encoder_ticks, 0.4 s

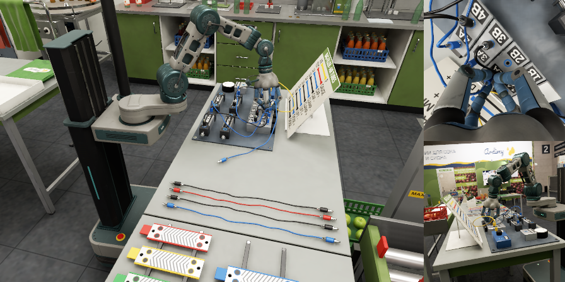R joints -14 -16 26 98 24 51 -74, 623 164 919, 17 -20 -97, 10 98 -18, 12, tips 0 -19 156, 11 0 154, 0 11 154, -20 0 156. Torso joints 568. Base. Camera 572 -1043 1584, -14 80 -59, 99 17 -1
1884,1867,2343,3168,2319,2624,1209,12,0,-19,156,11,0,154,0,11,154,-20,0,156,568,0,0,2048

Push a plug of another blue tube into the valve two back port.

1885,1869,2337,3163,2317,2636,1205,37,0,-29,158,33,0,158,0,29,158,-29,0,158,568,0,0,2048
